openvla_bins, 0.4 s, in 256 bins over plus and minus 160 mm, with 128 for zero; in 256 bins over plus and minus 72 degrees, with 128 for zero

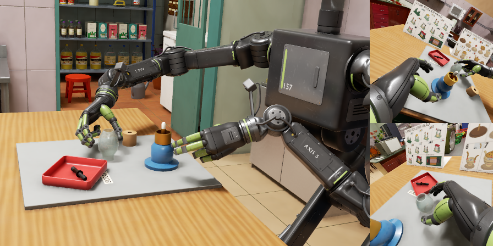R -213 42 1193, 42 82 -38, -80 13 -59, 70, tips 15 4 124, 24 89 125, 6 89 125, -10 40 66, -21 39 60. L 9 52 1111, -71 27 65, 63 -18 76, 71, tips 15 -4 124, 23 -90 126, 6 -90 126, -10 -40 66, -21 -39 60. Base. Camera 459, 7 -96 -29

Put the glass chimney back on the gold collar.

134 133 122 128 128 128 186 128 128 128 128 128 128 128 128 128 128 128 128 128 128 128 128 128 128 128 128 128 188 128 128 128 128 128 128 128 128 128 128 128 128 128 128 128 128 128 128
